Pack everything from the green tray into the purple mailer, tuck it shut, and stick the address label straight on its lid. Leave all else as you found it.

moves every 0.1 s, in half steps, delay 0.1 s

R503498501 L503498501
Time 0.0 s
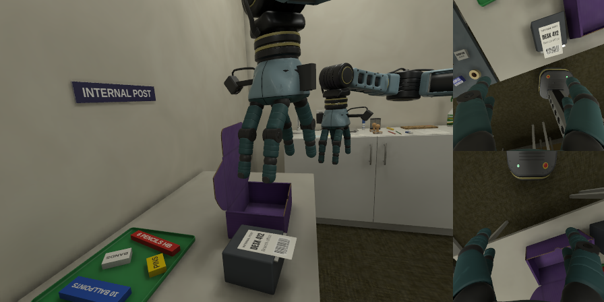C512 R575545412500600500434500425112t519434631i519566631m481566631r481434631e646500441 L516522327500600500566500575112t519566631i519434631m481434631r481566631e550483261

R501500502501500502500
R494502507500502506500
R481508517502506514500
R464514533504512524500e510500509
R446518551507516536500e518498512
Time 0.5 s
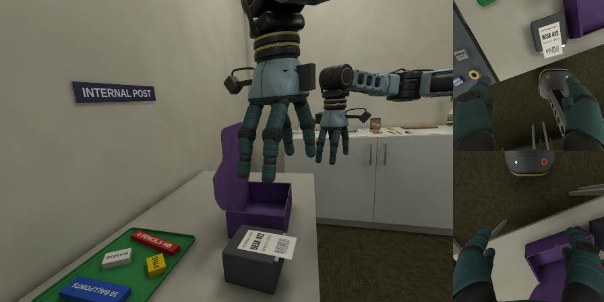C512 R572546414494600501432497426112t519434631i519566631m481566631r481434631e647501441 L516522327500600500566500575112t519566631i519434631m481434631r481566631e550483261

R427518570508518549500e527496517
R415512588510518561500e533500521
R408504606515516572500e541500524 L504498498
R407492619518510579500e546502526
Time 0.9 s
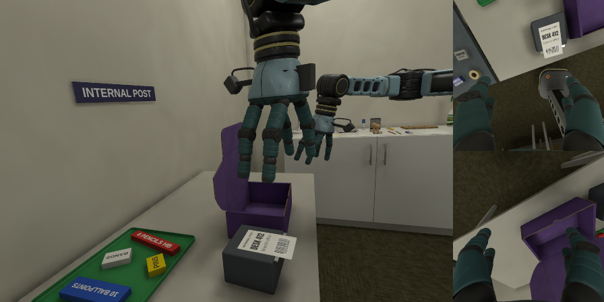C512 R561549425471595506429483432112t519434631i519566631m481566631r481434631e649500443 L516522327500600500566500575112t519566631i519434631m481434631r481566631e550483261

R412476626521504587500e553504528
R424462623525494589500e559506527
R443450613527482591500e564506527
R467444592528468588500e569506525 Le497500503
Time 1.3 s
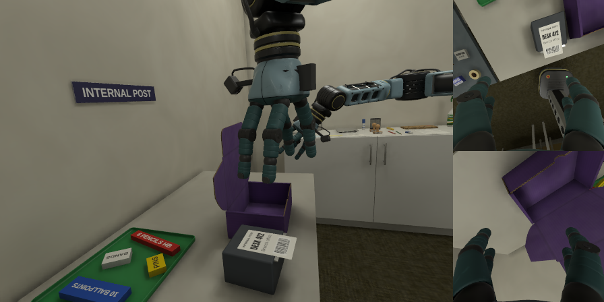C512 R544544447428567517444458429112t519434631i519566631m481566631r481434631e660501448 L516523327500600500566500575112t519566631i519434631m481434631r481566631e550484261

R494442568530456581500e570502523
R518432549537444573500e571498520
R540412538553432564500e565486516
R560402529568422554500e557472511
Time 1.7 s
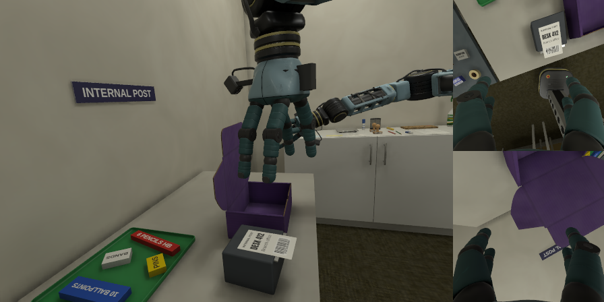C512 R543532457404528503485459410112t519434631i519566631m481566631r481434631e671500452 L516522327500600500566500575112t519566631i519434631m481434631r481566631e550484261

R585418521576414535500e551464507
R611456512575412514500e549462503
R637498512570416492500e546464502
R656532519563422474500e543466499
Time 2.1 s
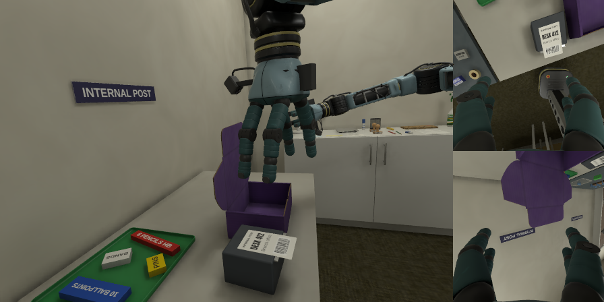C512 R555522459406518472527494404112t519434631i519566631m481566631r481434631e678495452 L516522327500600500566500575112t519566631i519434631m481434631r481566631e550484260

R667552530555430460500e538470497
R672560538544440451500e533476497
R668560544536452446500e529480497
R655552543528464447500
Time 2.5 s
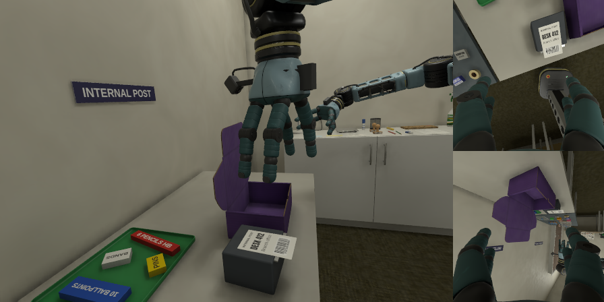C512 R585531464430550449564511424112t519434631i519566631m481566631r481434631e687490452 L516522327500600500566500575112t519566631i519434631m481434631r481566631e550484261

R634540541519472453500
R606526531514480461500
R574516521508486473500
R543508510
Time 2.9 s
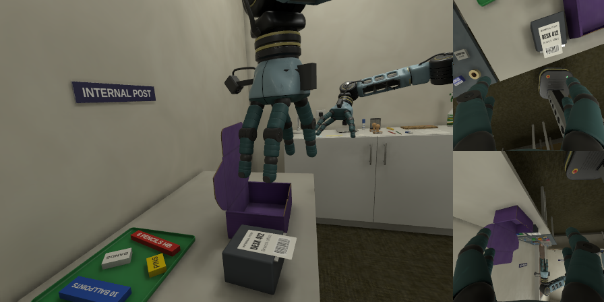C512 R604537470450568447574502433112t519434631i519566631m481566631r481434631e690488452 L516522327500600500566500575112t519566631i519434631m481434631r481566631e550484261

hold
hold
hold
hold
hold
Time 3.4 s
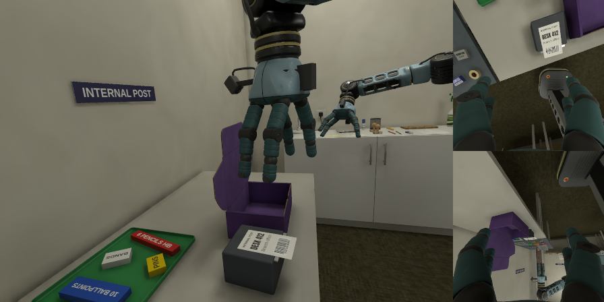C512 R606538470453570446576500434112t519434631i519566631m481566631r481434631e690488452 L516522327500600500566500575112t519566631i519434631m481434631r481566631e550484261

hold
R503498497
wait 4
L501500502501502502500
L499500507504506505500
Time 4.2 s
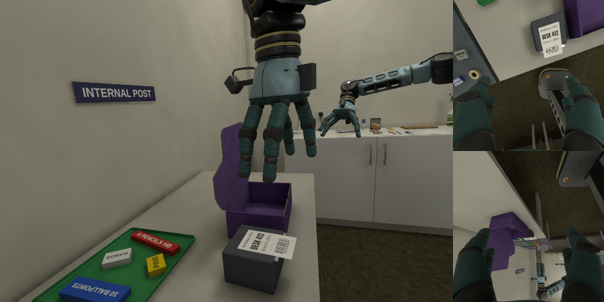C512 R606538470453570446576500434112t519434631i519566631m481566631r481434631e691488452 L516522327500600500566500575112t519566631i519434631m481434631r481566631e550484261

L494502518509514507500
L490502532516524513500
L485504547523536519500e503498497
L481500562529546529500e504500494
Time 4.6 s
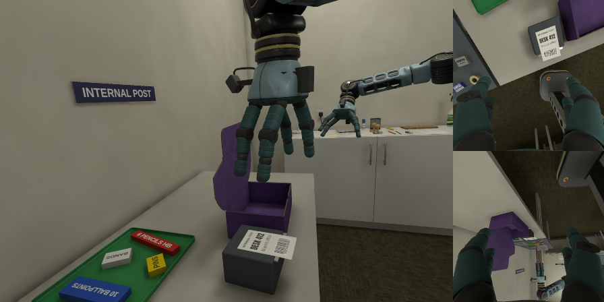C512 R606538470453570446576500434112t519434631i519566631m481566631r481434631e691488452 L515523331496600505572499570112t519566631i519434631m481434631r481566631e550484261

L478494577535558537500e506496493
L479486589541568546500e505502491
L483474603543578556500e504508490
L490460615546588568500e504508490
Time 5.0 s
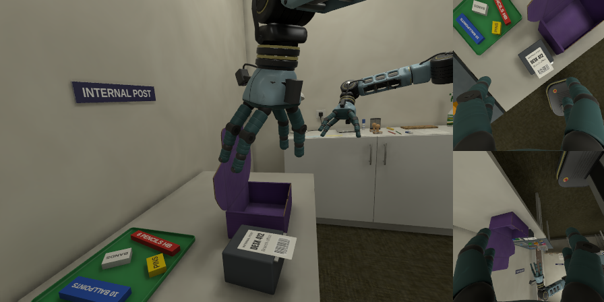C512 R606538470453570446576500434112t519434631i519566631m481566631r481434631e691488452 L511522344482594528590505543112t519566631i519434631m481434631r481566631e551484259

L500442624549594581500e504510490
L517422627553600595500e506508489
L538402627554602607500e506512484
L565380618558602621500e506516484
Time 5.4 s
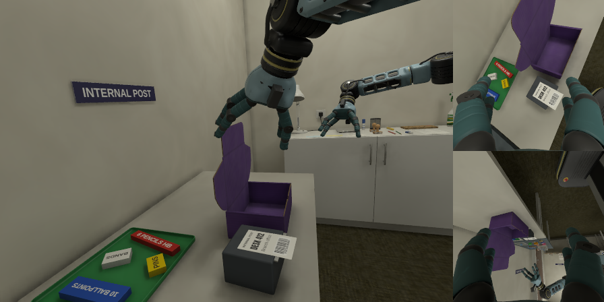C512 R606538470453570446576500434112t519434631i519566631m481566631r481434631e691488452 L510513365468571563591541500112t519566631i519434631m481434631r481566631e552485258

L594362604563598634500e506518484
L624346582570592646500e507514486
L651334554580582653500e508512488
L670328522590570653500
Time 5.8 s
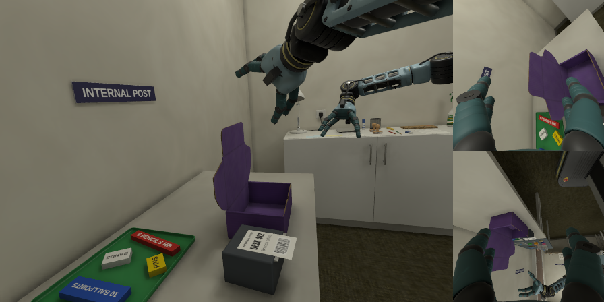C512 R606538470453570446576500434112t519434631i519566631m481566631r481434631e691488452 L524490383478521595533593487112t519566631i519434631m481434631r481566631e553487255

L674326490600560645500
L667344469597562628500
L646386467573570606500
L618442476533578584500e482446551
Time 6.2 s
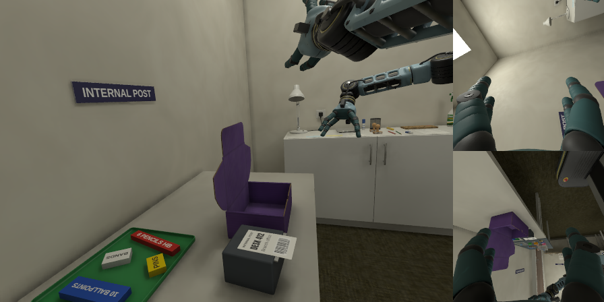C512 R606538470453570446576500434112t519434631i519566631m481566631r481434631e691488452 L551462382517467593462585537112t519566631i519434631m481434631r481566631e553486256

L595500493491576571500e481438564
L579548502460570571500e482442566
L571586498443560576500e486444569
L560614488434554586500e489450566
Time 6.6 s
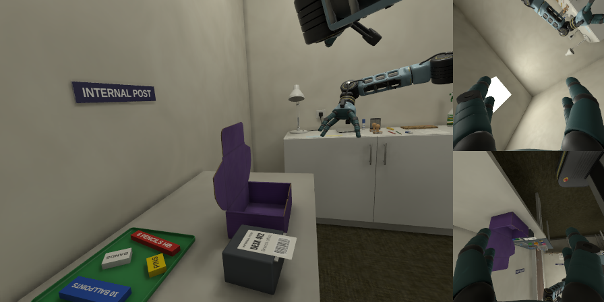C512 R606538470453570446576500434112t519434631i519566631m481566631r481434631e691488452 L568461381563485576450567555112t519566631i519434631m481434631r481566631e550477266

L542632471432548596500e493454561
L516636456432542602500e496458558
R501498497 L486630445434536601500e500462552
L458612442436528601500e503464549
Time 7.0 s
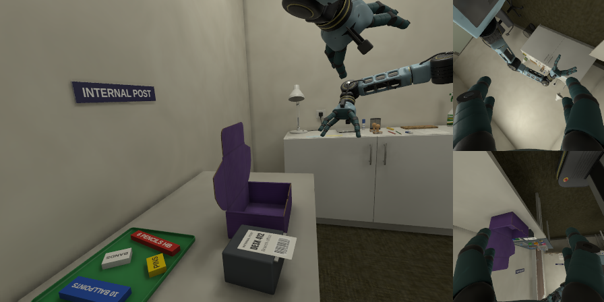C512 R606538470453570446576500434112t519434631i519566631m481566631r481434631e691488452 L575480377574538555434557549112t519566631i519434631m481434631r481566631e549472272

L437588442440520595500e504468546
L423562446444512589500e505470543
L417538452451504579500e506474539
L420520460459498572500e506478534
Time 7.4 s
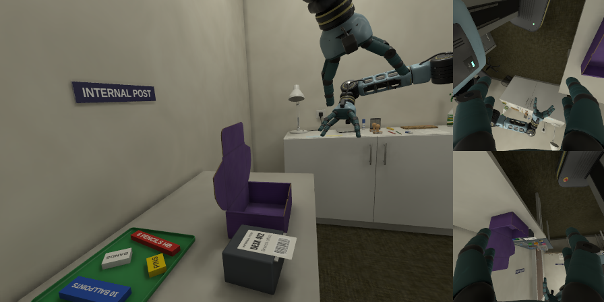C512 R606538470453570446576500434112t519434631i519566631m481566631r481434631e691488452 L564499366541588522414529543112t519566631i519434631m481434631r481566631e550466280

L430506467467496562500e503482529
L441496473473494550500e504486524
L454492478480494539500e502488521
L470494485486496528500
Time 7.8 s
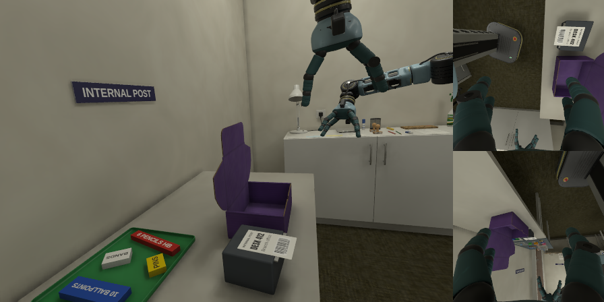C512 R606538470453570446576500434112t519434631i519566631m481566631r481434631e691488452 L552500361510599505407507537112t519566631i519434631m481434631r481566631e550463284

L483496490
hold
hold
hold
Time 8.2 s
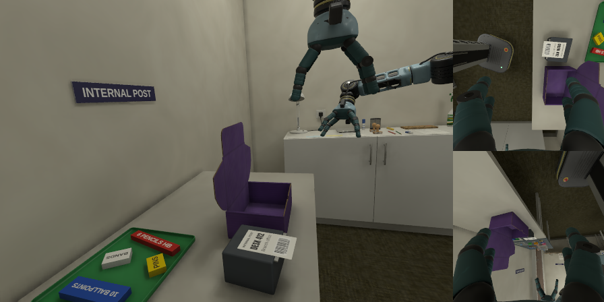C512 R606538470453570446576500434112t519434631i519566631m481566631r481434631e691488452 L548500359500600500406500535112t519566631i519434631m481434631r481566631e551463285

hold
hold
hold
L503498497
L502498495
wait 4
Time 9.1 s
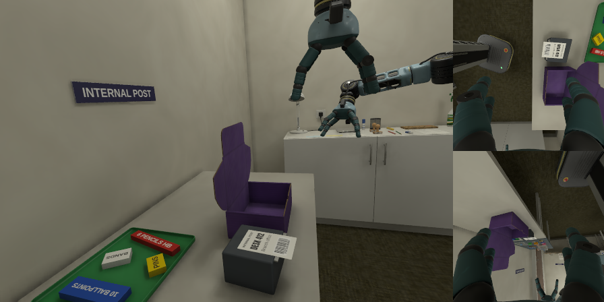C512 R606538470453570446576500434112t519434631i519566631m481566631r481434631e691488452 L548500359500600500407500536112t519566631i519434631m481434631r481566631e551463284

B502501500
B508503500
B516506501
B525509501
B534512502
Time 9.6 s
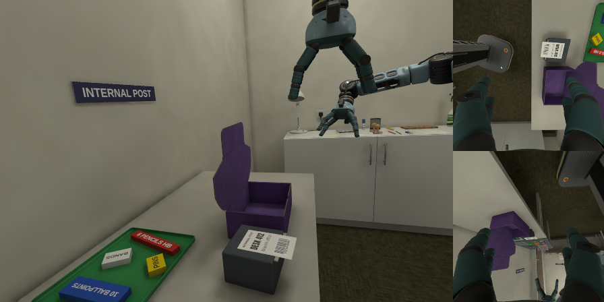C512 R603537472453570446576500435112t519434631i519566631m481566631r481434631e684488454 L545499360500600500407500535112t519566631i519434631m481434631r481566631e545463287

B541514502
B547516503
L501500497 B551518502
B555520503
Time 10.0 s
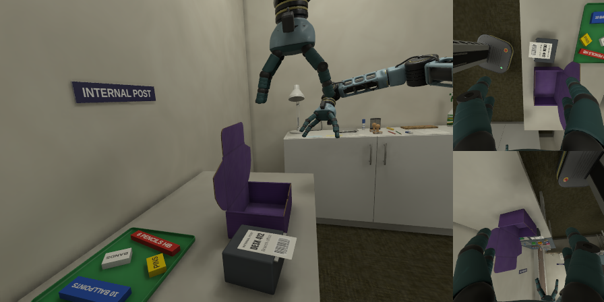C512 R586538477454570446576500435112t519434631i519566631m481566631r481434631e671488459 L529500366500600500406500535112t519566631i519434631m481434631r481566631e532463291

B557520503
B557520503
B556520502
B553519502
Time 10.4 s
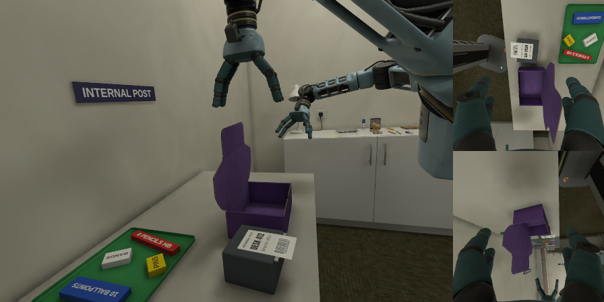C512 R559538487454570446577500436112t519434631i519566631m481566631r481434631e641488470 L503500375500600500406500534112t519566631i519434631m481434631r481566631e504463301

B549517503
B543515503
B537513502
B530511501
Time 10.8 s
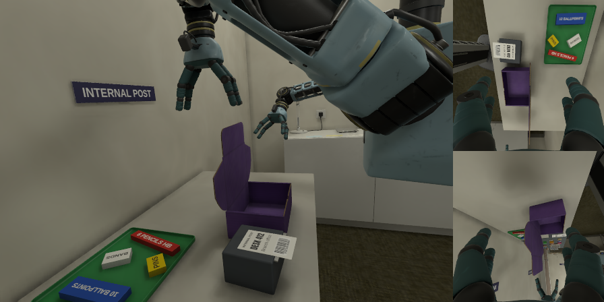C512 R538538494455570445577500436112t519434631i519566631m481566631r481434631e622488478 L483500381500600500406500533112t519566631i519434631m481434631r481566631e486463307

B522508501
B512505501
hold
hold
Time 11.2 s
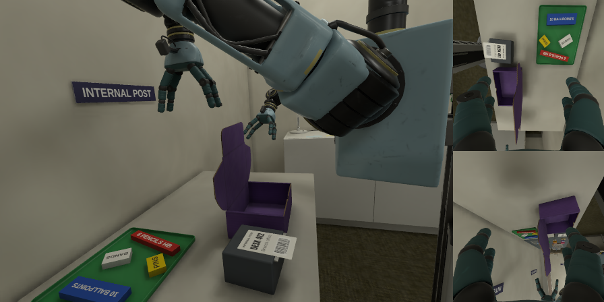C512 R530538497455570445577500436112t519434631i519566631m481566631r481434631e616488480 L475500384501600500406501533112t519566631i519434631m481434631r481566631e480463309

hold
hold
hold
hold
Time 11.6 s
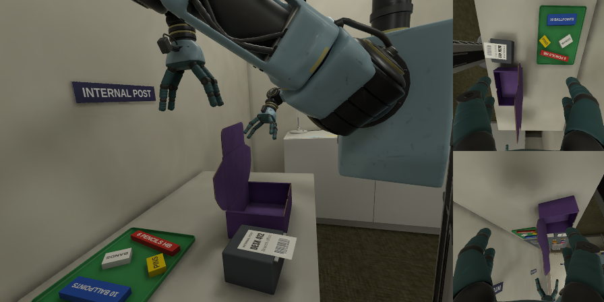C512 R531538496455570445577500436112t519434631i519566631m481566631r481434631e616488480 L476499384500600500406500533112t519566631i519434631m481434631r481566631e480463309

hold
hold
hold
hold
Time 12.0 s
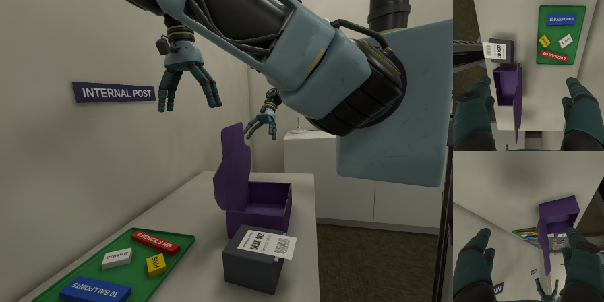C512 R531538496455570445577500436112t519434631i519566631m481566631r481434631e616488480 L476500384500600500406500533112t519566631i519434631m481434631r481566631e480463309

hold
E496502
E483508
E469514
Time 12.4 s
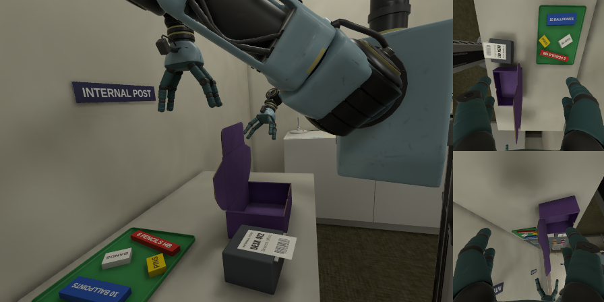C512 R531538496455570445577500436112t519434631i519566631m481566631r481434631e616488480 L476500384500600500406500533112t519566631i519434631m481434631r481566631e480463309

E466515
hold
hold
hold
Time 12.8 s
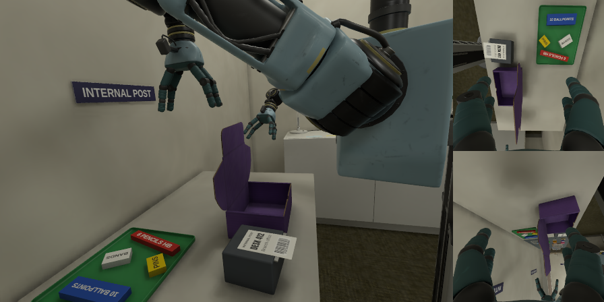C512 R531538496455570445577500436112t519434631i519566631m481566631r481434631e616488480 L476500384500600500406500533112t519566631i519434631m481434631r481566631e480463309

hold
hold
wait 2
L494512497500510500500t500489500i500511500m500511500r500489500
L482526496500520500500t500488500i500512500m500512500r500488500
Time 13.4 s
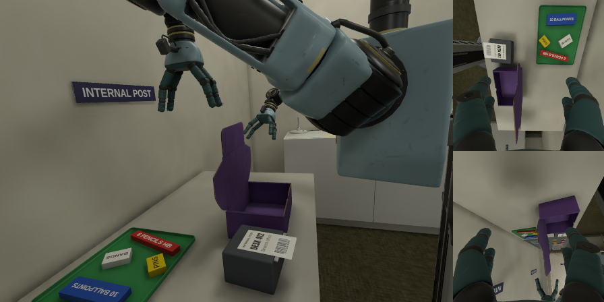C512 R531538496455570445577500436112t519434631i519566631m481566631r481434631e616488480 L476500384500600500406500534112t519564631i519435631m481435631r481565631e480463309

L470544496500532500500t500489500i500512500m500511500r500489500
L460556495500540500500t500489499i500511499m500511499r500490499
L453566490500546500500t500489500i500511500m500511500r500489500
L447572484501548502500t500489500i500511500m500511500r500489500
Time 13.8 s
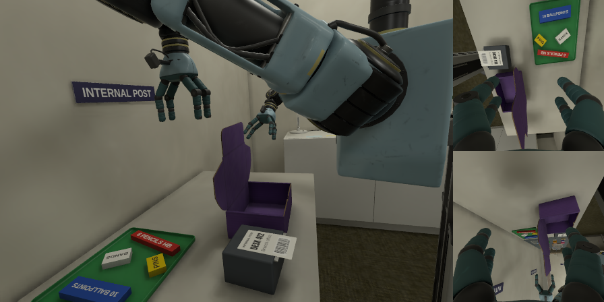C512 R531538496455570445577500436112t519434631i519566631m481566631r481434631e616488480 L470508383501600500415501552082t519548631i519450631m481450631r481550631e477467308

L442578475501548502500t500497500i500504500m500504500r500496500
L436582467501548502500t500488499i500519499m500519499r500481499
L431588458500550500500t500497500i500504500m500504500r500496500
L426592454500550500500t500488499i500517499m500517499r500483499e491546468
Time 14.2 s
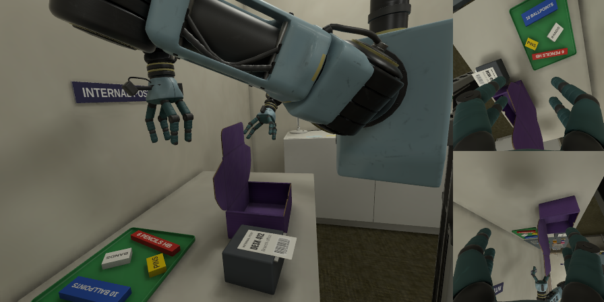C512 R531538496455570445577500436112t519434631i519566631m481566631r481434631e616488480 L460521379500600500432500573058t519538631i519464631m481463631r481537631e474475304

L423594449500550500500t500503500i500496500m500496500r500504500e495544466
L420596444501550502500t500503500r500504500e496544468
L419596440501550502500e497544470
L419600437501550502500
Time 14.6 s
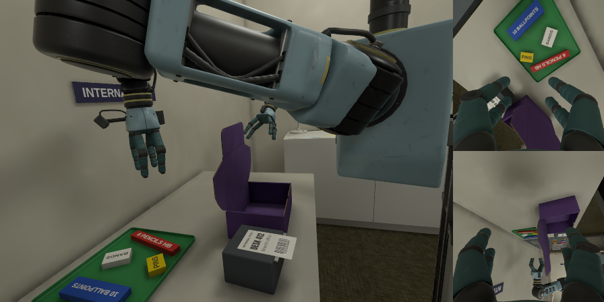C512 R531538496455570445577500436112t519434631i519566631m481566631r481434631e616488480 L447537371501600500455501589062t519540631i519461631m481461631r481539631e474483299

L417598437501550502500
L419598437501550502500
L420594439501550502500
L424590442501550502500
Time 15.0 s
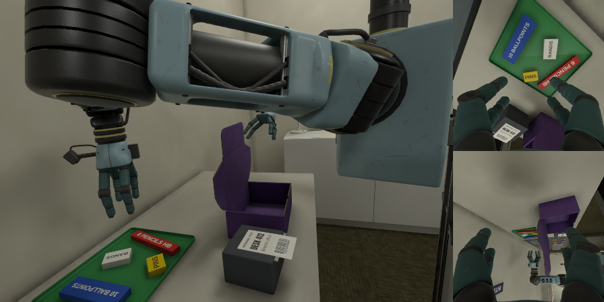C512 R531538496455570445577500436112t519434631i519566631m481566631r481434631e616488480 L434553361501600500482500598064t519540631i519460631m481460631r481540631e473489296

L428584444499548503500
L435576449500548504500
L448562460502548503500
L463546470501548502500
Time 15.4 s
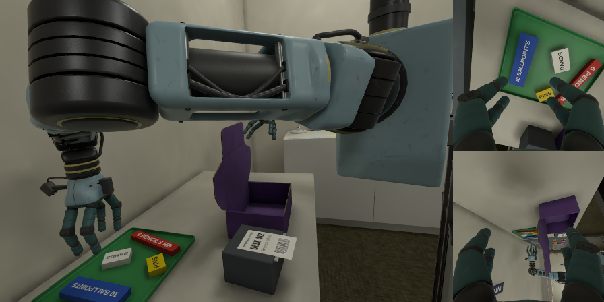C512 R530538496455570445577500436112t519434631i519566631m481566631r481434631e616488480 L423566353501600500509500600064t519541631i519460631m481460631r481540631e472494297

L476528481501540502500
L487516489501532502500
L494508494501520502500
hold
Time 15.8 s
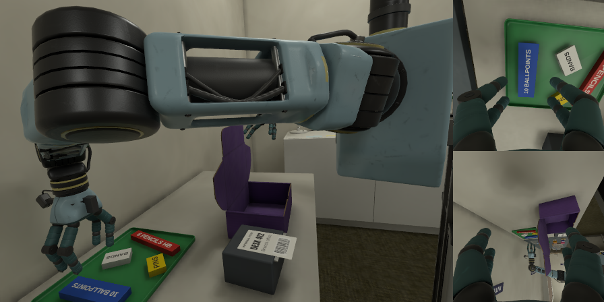C512 R530538496455570445577500436112t519434631i519566631m481566631r481434631e616488480 L419570350501600500527500596064t519541631i519460631m481460631r481540631e472495298

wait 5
L503498501
hold
hold
L502516499
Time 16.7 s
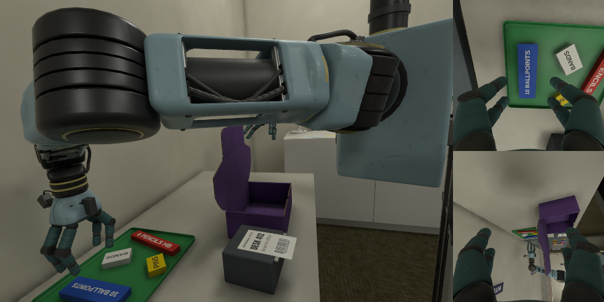C512 R530538496455570445577500436112t519434631i519566631m481566631r481434631e616488480 L419570350500600500530500595064t519541631i519460631m481460631r481540631e472496298

L502534499e494504515
L503556496
L503566496
L503566496498500501500
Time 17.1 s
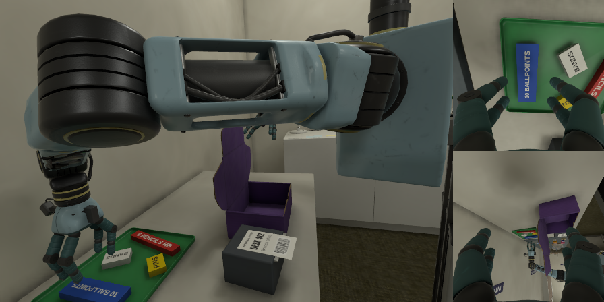C512 R531538496455570445577500436112t519434631i519566631m481566631r481434631e616487480 L419577350500600500530500595064t519541631i519460631m481460631r481540631e471497299

L503558498
L503548498
L503542498
L503538498
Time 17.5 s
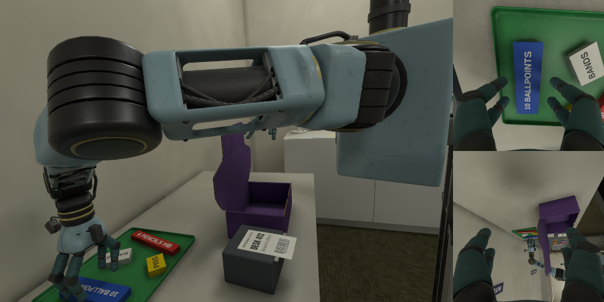C512 R530538496455570445577500436112t519434631i519566631m481566631r481434631e616487480 L419586350500600499530501595064t519541631i519460631m481460631r481540631e470499302

L503534498
L501522497
L501512497
hold
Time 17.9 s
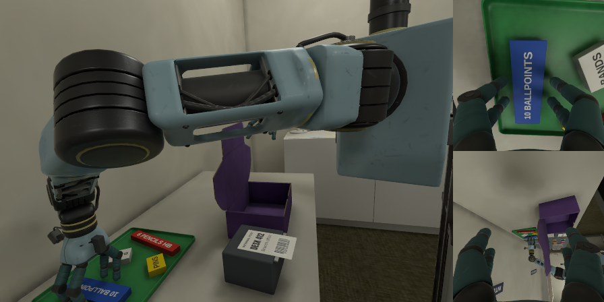C512 R530538496455570445577500436112t519434631i519566631m481566631r481434631e616487480 L419591350500600499530501595064t519541631i519460631m481460631r481540631e470502303

hold
Lt500494500i500506500m500506500r500494500
Lt500488500i500512500m500512500r500488500
Lt500488500i500512500
Lt500499500i500502500m500502500r500498500
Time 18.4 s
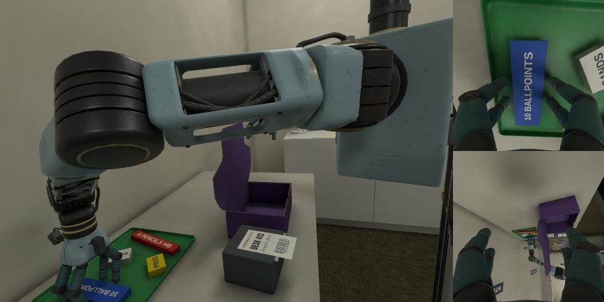C512 R531538496455570445577500436112t519434631i519566631m481566631r481434631e616487480 L419591350500600499530501595051t519533631i519466631m481466631r481534631e470502303

Lt500496500i500507499m500507499r500493499
Lt500492498i500513497m500512497r500488497
L502494499t500487498i500518496m500518496r500482496
L503478501
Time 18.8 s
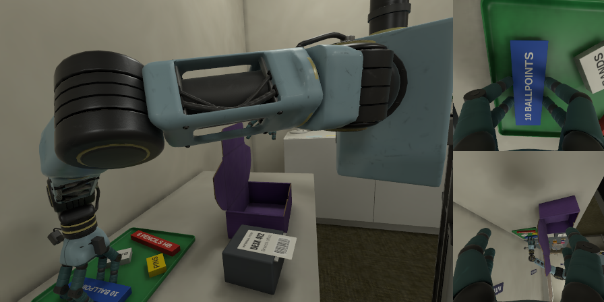C512 R530538496455570445577500436112t519434631i519566631m481566631r481434631e616487480 L419591350500600499530501595043t519529631i519470631m481470631r481529631e470502303

L503456501t500490498
L502434499
L502420499
L502420499
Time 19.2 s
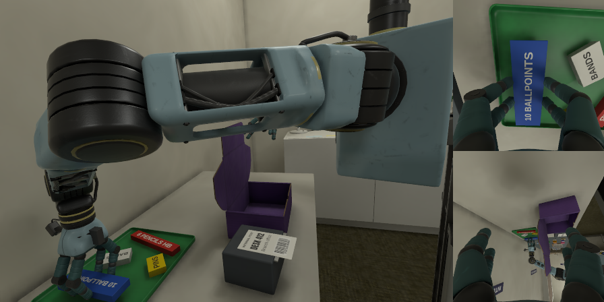C512 R530538496455570445577500436112t519434631i519566631m481566631r481434631e616487480 L419583350500600500530501595042t519529631i519471631m481470631r481529631e471499300

L502430499
L502454499
L502474499
L502490499
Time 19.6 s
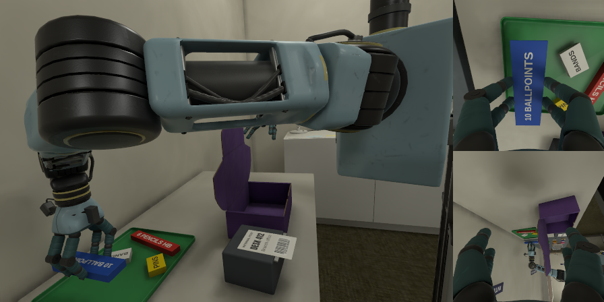C512 R531538496455570445577500436112t519434631i519566631m481566631r481434631e616487480 L419574350500600500530501595042t519529631i519471631m481470631r481529631e472496298

hold
hold
L519476505500496500500e503486496
L539452513501490502500
L562420521501482502500
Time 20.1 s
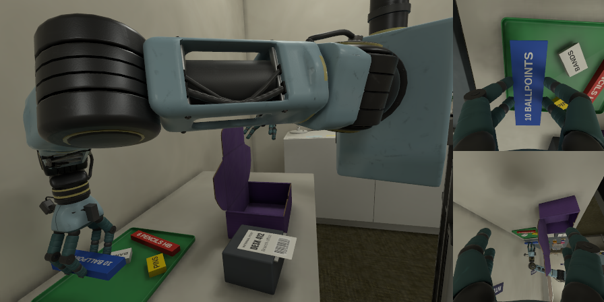C512 R530538496455570445577500436112t519434631i519566631m481566631r481434631e616488480 L420572350500600499529501596042t519529631i519471631m481470631r481529631e472495297

L578402525503476501500
L587390529502472499500
L593386531502470499500
L595386532500470500500
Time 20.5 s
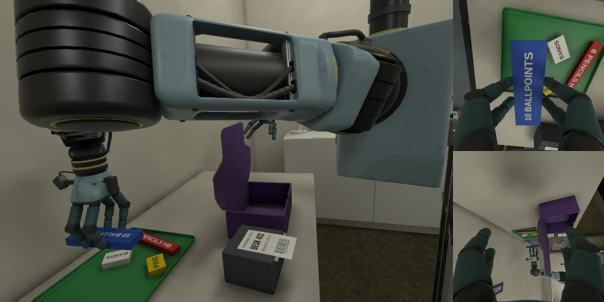C512 R531538496455570445577500436112t519434631i519566631m481566631r481434631e616488480 L432557355499600501517499599042t519529631i519471631m481470631r481529631e475492290

L599388534500468500500
L605396536502468499500
L611404539502466499500e504466507
L617412542502464499500e502460515
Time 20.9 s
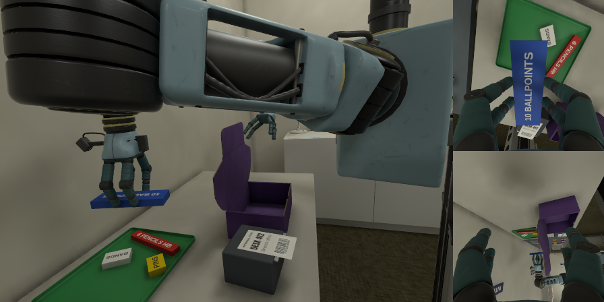C512 R531538496455570445577500436112t519434631i519566631m481566631r481434631e616488480 L448540361498600501499499600042t519529631i519471631m481470631r481529631e477488288

L621420545501462497500
L626430549501462497500
L629440552501462497500
L635450553502462499500
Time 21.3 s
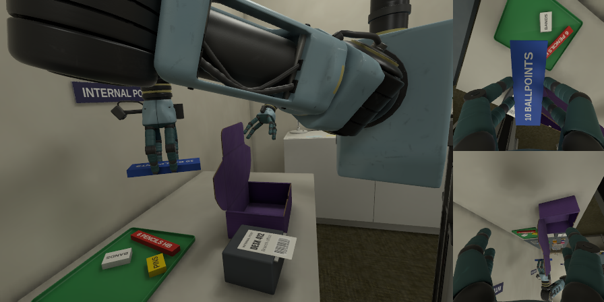C512 R531538496455570445577500436112t519434631i519566631m481566631r481434631e616488480 L467527368497600502479498598042t519529631i519471631m481470631r481529631e477481292

L636458555502462499500e498438558
L639466556502460499500e503432567
L638472558503460498500e509428577
L639482560503458498500e513428589
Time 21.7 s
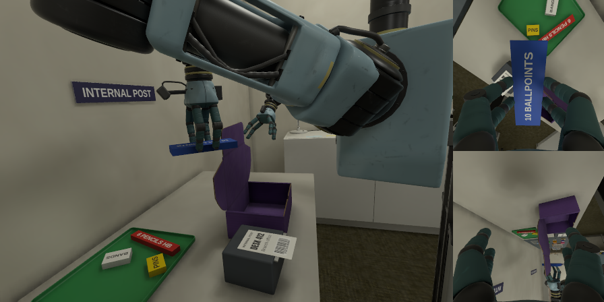C512 R531538496455570445577500436112t519434631i519566631m481566631r481434631e616488480 L488520377496600502458497591042t519529631i519471631m481470631r481529631e477471303

L636494564503456498500e520430601
L630512569503454498500e527434613
L621532574503452498500
L604558580503450498500
